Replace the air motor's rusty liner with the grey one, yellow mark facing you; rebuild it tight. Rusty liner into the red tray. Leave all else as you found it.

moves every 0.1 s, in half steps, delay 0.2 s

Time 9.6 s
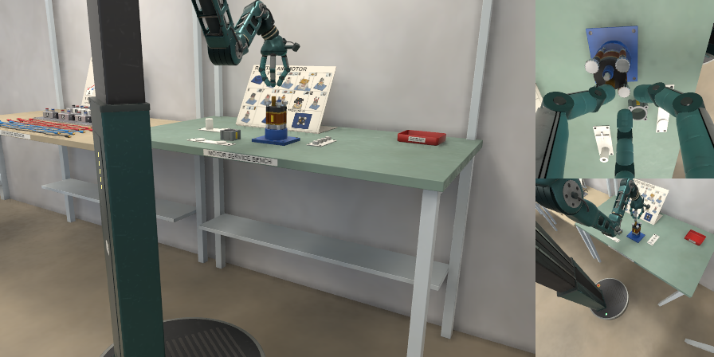C515 R506522667500600499410499457024t500479652i517510652m483510652e469494605

R501498504
hold
hold
R500500500
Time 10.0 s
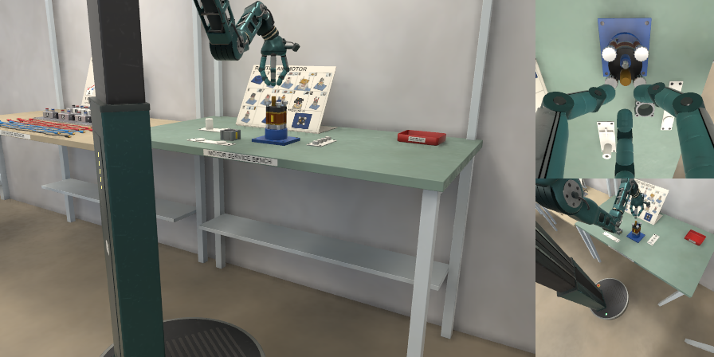C515 R506522673500600499411500455024t500479652i517510652m483510652e469491609

hold
R500506500
R501518497
R501538497500498500500
R503556497
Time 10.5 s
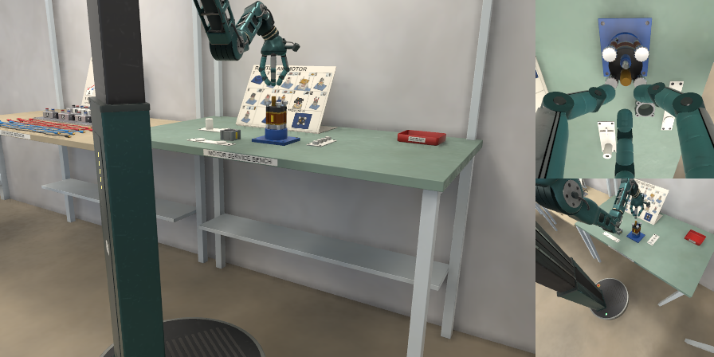C515 R506522673500600500411500455024t500479652i517510652m483510652e469491608

R503558497
R501544497
R500524500t500505500i496498500m504498500
R500512500
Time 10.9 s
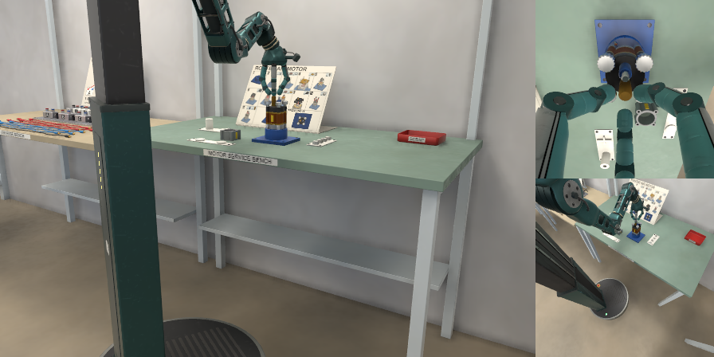C515 R507532672500600499411500454024t500479652i517510652m483510652e468494605

Rt500505500i496498500m504498500
Rt500505500i496498500m504498500
R500500500t500505500i496498500m499500500
Rt500503498i495497497m505497497
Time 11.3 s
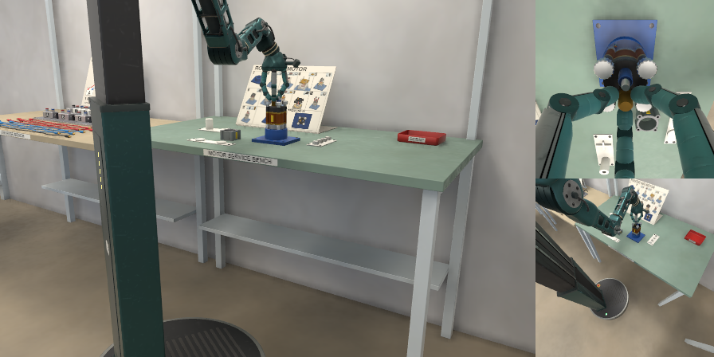C515 R507535672500600500411500454017t500484652i515508652m485509652e468494605

Rt500508495i488493493m513493493
Rt500512493i484491490m518490490
Rt500511494m516491491
R500496500
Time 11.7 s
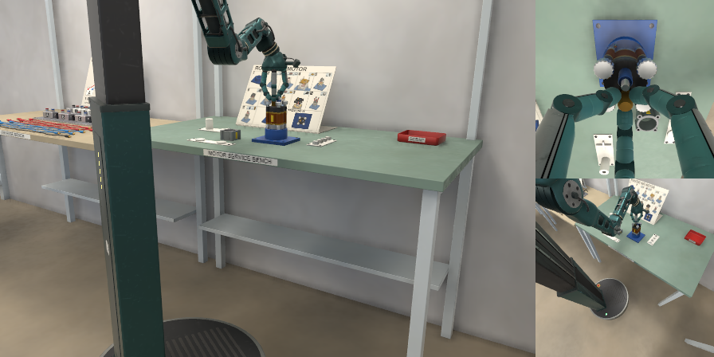C515 R507535672500600500411500454013t500486652i513507652m486508652e468494605

R500492500
R500488500
R500484500t500512493i483490489m517490489
R499482498t500514492i481489487m520489487
R499488498t500510495i485492491m515491491
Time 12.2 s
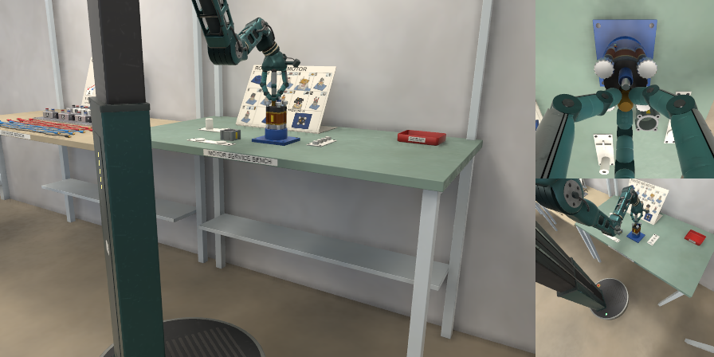C515 R507534673500600500411500454011t500487652i512507652m487507652e468494605

R500490500
hold
hold
hold
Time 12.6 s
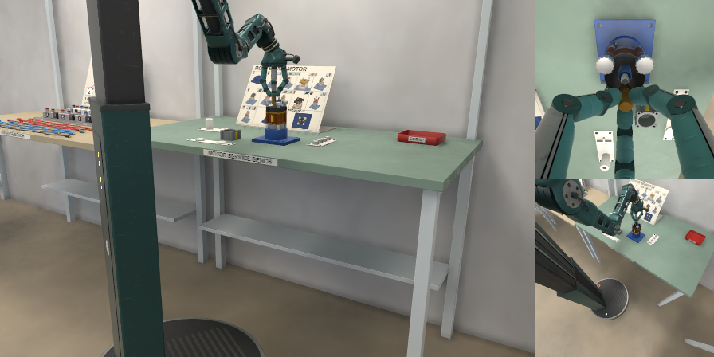C515 R506532672500600500411500454011t500487651i512507652m487507652e468494605

hold
R499486498500502500500
R502472493500506500500
R510456473500514500500
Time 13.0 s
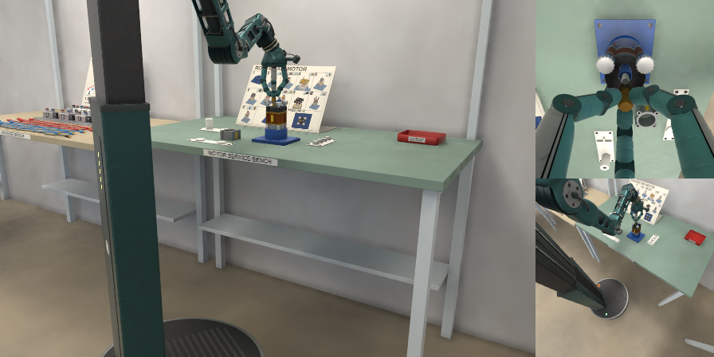C515 R506532672500600500411500454011t500487652i512507652m487507652e468494605

R523450448500522500500
R535464415500526500500t500511494i484491490m516491490
R542484391500526500500t500513493i482490488m518490489
R546498379498526501500t500515492i480489486m520488487
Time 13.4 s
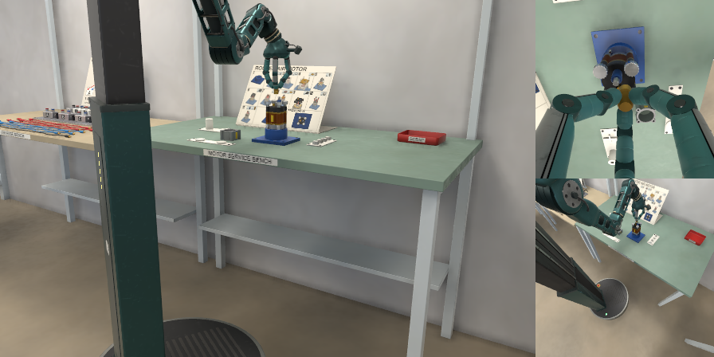C515 R509523665500600501406500465011t500487651i512507652m487507652e469494605

R548500379498526501500i479488485m521488486
R548502379498526501500i479488486
R547506381498526501500
R547516383498528501500
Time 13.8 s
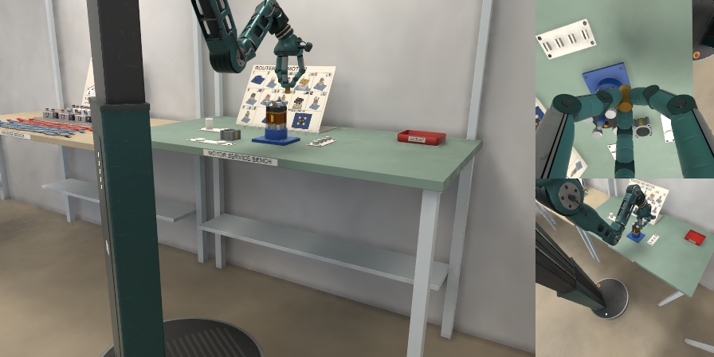C515 R518522644500600501402500480011t500487651i512507651m487507652e471500593

R544530386498530501500
R539554396497532499500
R534578413499534498500
R525602437499534498500
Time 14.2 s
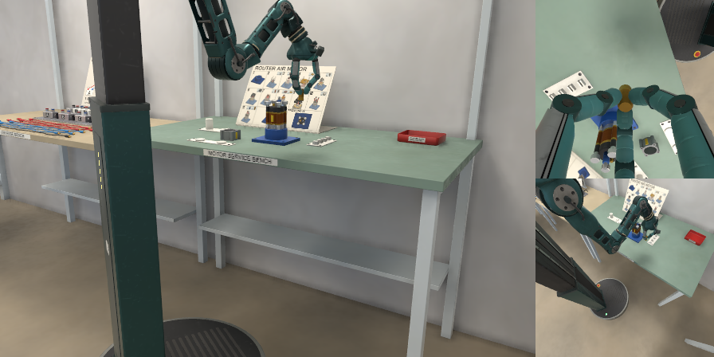C515 R528526618499600501400499503011t500487651i512507651m487507652e472504581

R516616459499532498500
R506622481497528499500
R503616495499526498500
R501594502499522498500
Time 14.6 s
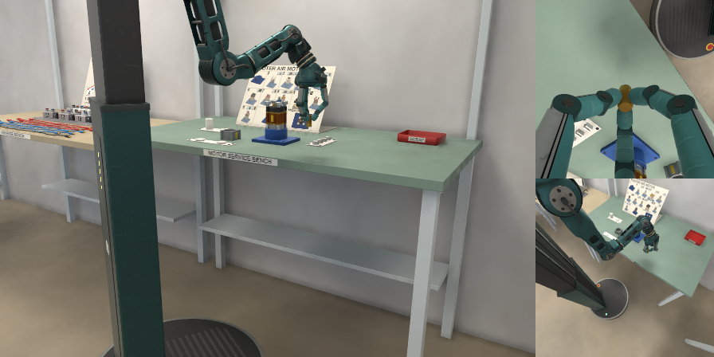C515 R533544606500600501403500523011t500487651i512507651m487507652e466507571

R501568502500516500500
R501542502
R500524500t500512494i484491490m516491490
R498512501t500504498i494497497m506497497
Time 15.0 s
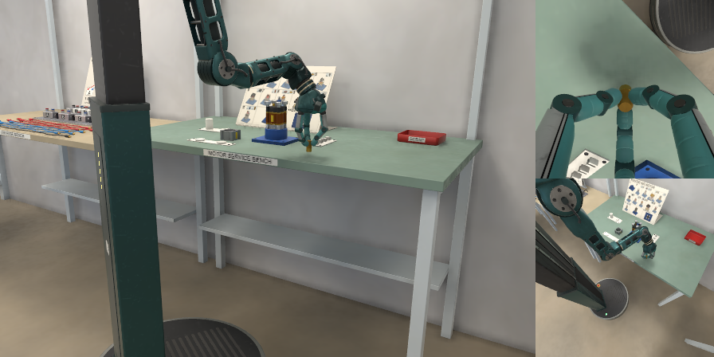C515 R533565605499600500408499539011t500487651i512507651m487507652e465507571

R498506501t500499500i501500500m499500500
Rt500499500
Rt500498500i501501500m499501500
Rt500498500i501501500m499501500
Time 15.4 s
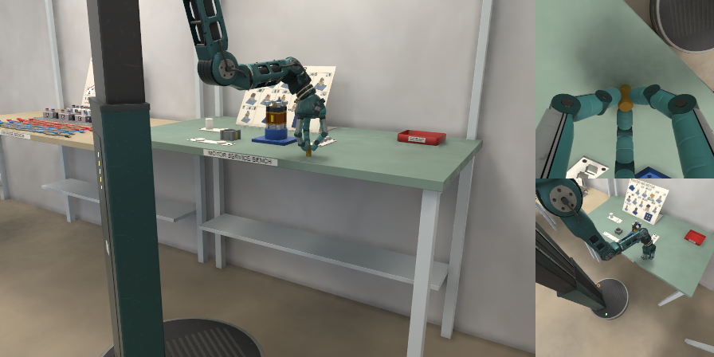C515 R533568606500600500408500539014t500486652i514508652m486508652e465507571

Rt500495500i504502500m496502500
Rt500495500i504502500m496503500
Rt500495500
Ri502501500
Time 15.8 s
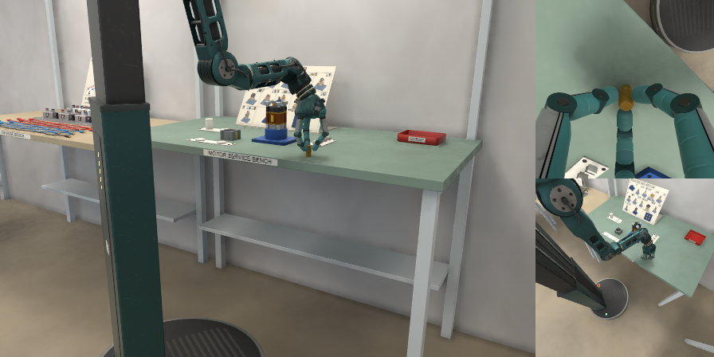C515 R533568606500600500408500539021t500482652i516509652m483510652e465507571

R500490500
R500476500500502500500
R500450500
R500422500500504500500
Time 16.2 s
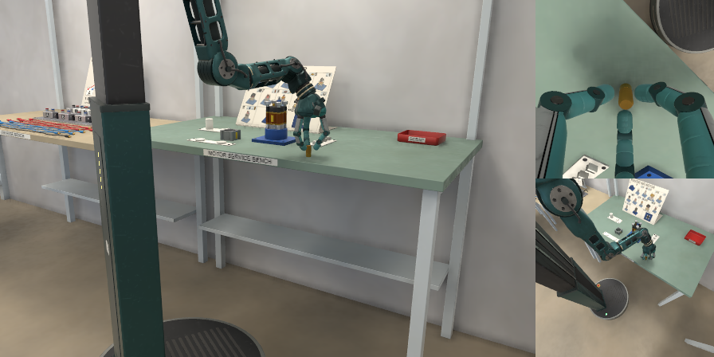C515 R533566606500600500408500539027t500478652i519511652m481511652e465507571

R498396507500506500500t500501500i498499499m502499499
R494382519500506500500t500507498i491495496m510494496
R487382542500506500500t500501500i498499499m503499499
R479394568498508501500t500507497i491495496m509495496
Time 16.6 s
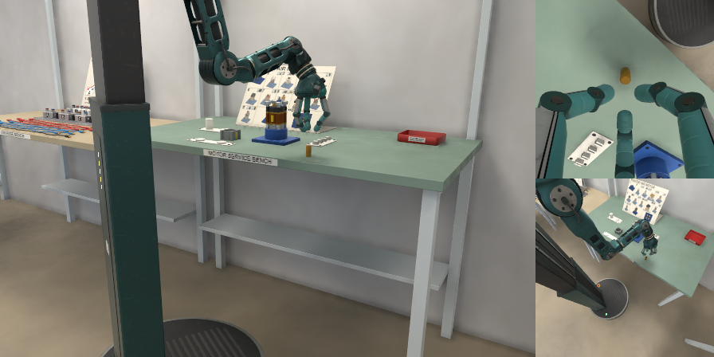C515 R532549606500600500409500542025t500479652i518510652m482510652e466507572

R470418592498508501500t500497502i504502503m495503503
R463444611499508503500t500497502i505503503m495503503
R459468623501508502500
R458486626501506502500
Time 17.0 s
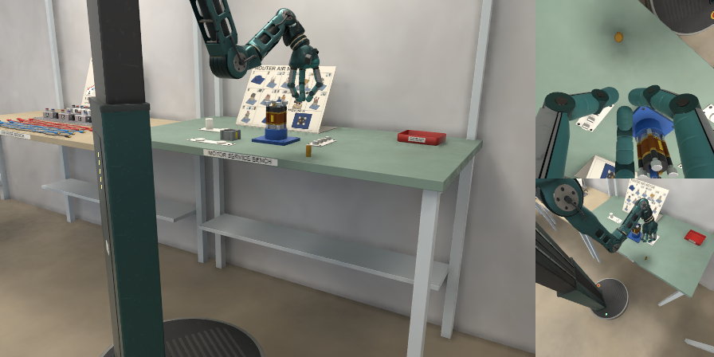C515 R529531618501600500411501546013t500483650i512507650m488507650e472503583

R458496626501506502500
R458498626500506500500
R460498619500506500500
R463500609502504499500
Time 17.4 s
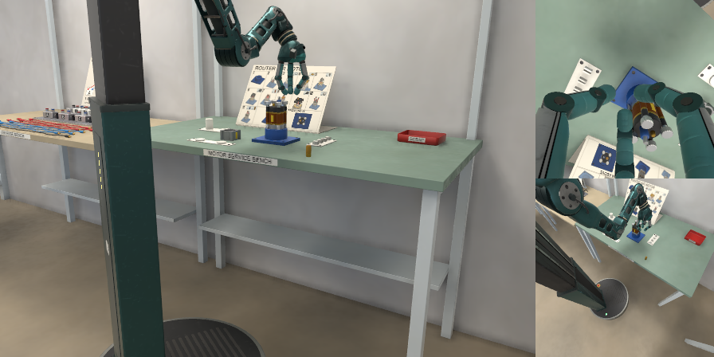C515 R519527646500600500414500551024t500479653i518510652m482510653e474495600

R472500585503504501500
R480500555
R492498528
R497498509
